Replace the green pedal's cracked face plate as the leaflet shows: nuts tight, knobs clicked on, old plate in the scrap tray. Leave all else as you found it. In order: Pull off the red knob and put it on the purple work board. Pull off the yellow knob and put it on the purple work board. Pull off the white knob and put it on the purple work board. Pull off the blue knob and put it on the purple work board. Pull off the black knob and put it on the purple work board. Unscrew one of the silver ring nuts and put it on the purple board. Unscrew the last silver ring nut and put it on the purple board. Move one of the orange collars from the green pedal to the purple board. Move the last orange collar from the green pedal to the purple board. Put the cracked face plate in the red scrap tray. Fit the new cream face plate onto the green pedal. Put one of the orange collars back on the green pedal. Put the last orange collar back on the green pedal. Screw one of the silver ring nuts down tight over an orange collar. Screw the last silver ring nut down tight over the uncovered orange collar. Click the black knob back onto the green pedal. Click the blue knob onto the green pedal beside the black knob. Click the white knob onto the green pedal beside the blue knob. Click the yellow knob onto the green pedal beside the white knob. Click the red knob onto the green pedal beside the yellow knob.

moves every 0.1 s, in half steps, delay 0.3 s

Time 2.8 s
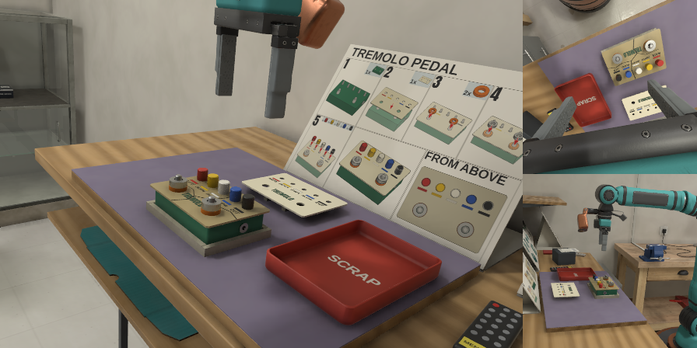C520 R497528385500600499449501586110

R447522561
R464530541
R479524521
R490514506
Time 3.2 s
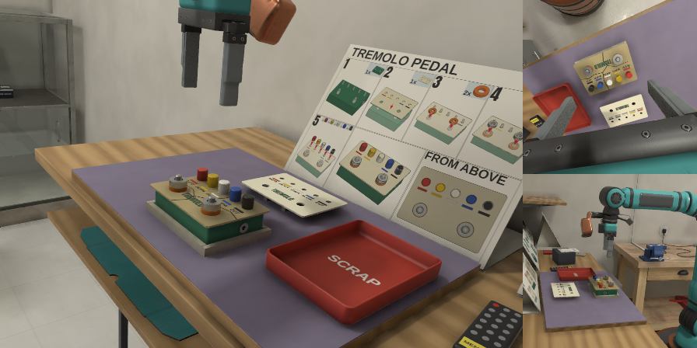C520 R484530401500600499449501586110

hold
R499498498
hold
hold
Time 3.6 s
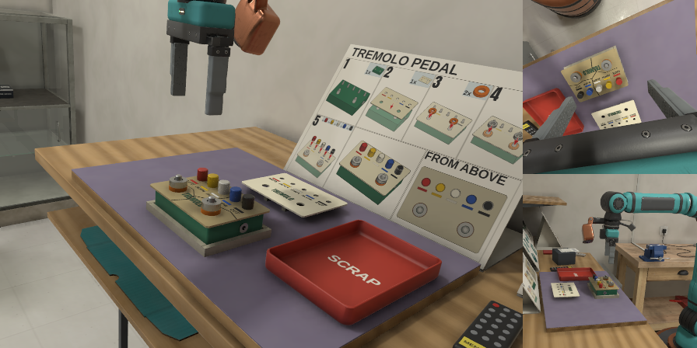C520 R481534405500600500449500586110

hold
hold
R499496496
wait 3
R500506500500520500483
R501516504500542500460
R505532509500574500460
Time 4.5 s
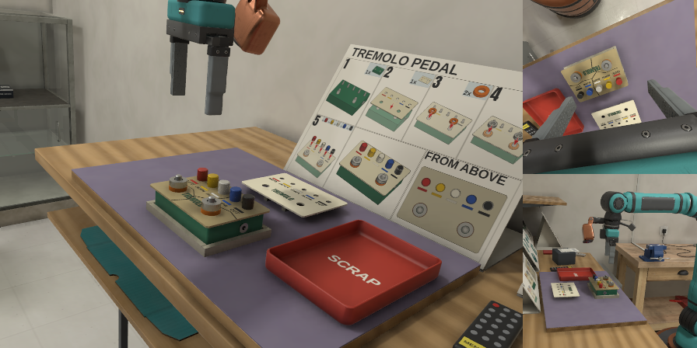C520 R481534405500600500449500586110

R507544515500596500460
R510560518500610500461
R511570522500616500500
R511572522500618500500
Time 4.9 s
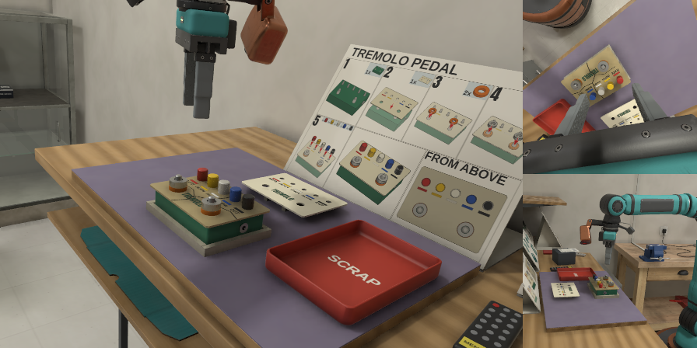C520 R481538406500600500476500597056

R510566521499614498500
R507552515499598498500
R503542510500576500500
R502528506502546499500
